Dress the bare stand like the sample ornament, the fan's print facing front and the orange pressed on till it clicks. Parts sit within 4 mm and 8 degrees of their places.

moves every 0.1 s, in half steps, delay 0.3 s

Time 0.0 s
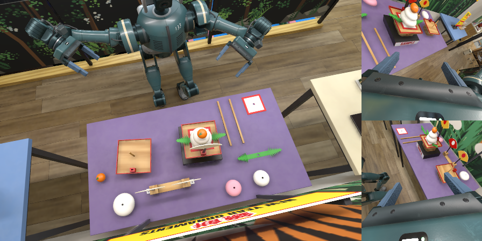C570 R403668375573561468490464407110e344690439 L549688383438553442422459547110e598718458

hold
R500496500 L500496500
R500488500e500488500 L500488500e500488500
R500476500e500476500 L500476500e500476500
R500464500e500464500 L500464500e500464500
R500454500e502452502 L500454500e500456498
R500450500e502448502 L500450500e498454496
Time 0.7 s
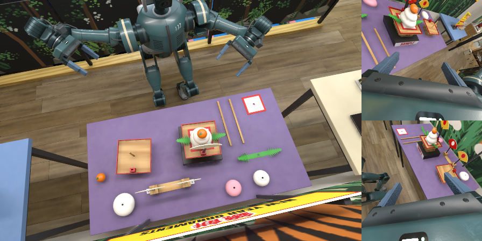C570 R403666375573561468490464407110e345688439 L549686383438553442422459547110e597717458

R500452500e502452502 L500452500e500454498
R500458500e500460500 L500460500e500460500
R500460500e500462500 L500460500e500460502
R500460500e500460500 L500460500e500460500
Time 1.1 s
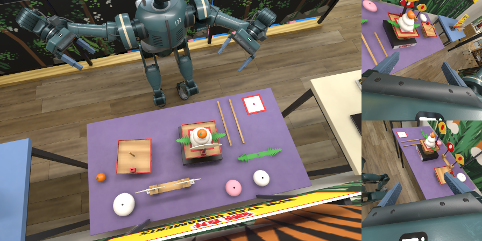C570 R403656375573561468490464407110e345679440 L549676383438553442422459547110e597708458

R500462500e500460500 L500460500e500460500
R500462500e498462500 L500462500e500462500
R500458500e500458500 L500458500e500458500
R500458500e500460500 L500458500e500458500
